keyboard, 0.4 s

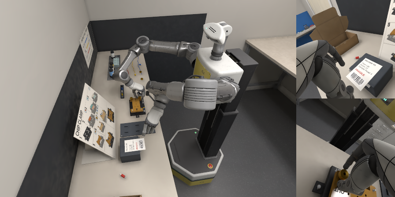R -85 835 938, 1 100 -2, 100 -1 -2, 17, tips 15 27 134, 17 74 135, 7 47 78, -11 43 71. L -31 729 542, -31 95 -7, 27 16 95, 34, tips 14 -16 125, 16 -86 127, 7 -47 80, -11 -43 71. Base. Camera 891, -2 67 74, 100 2 0

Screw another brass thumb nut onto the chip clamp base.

R> q47 middle 0 0 1
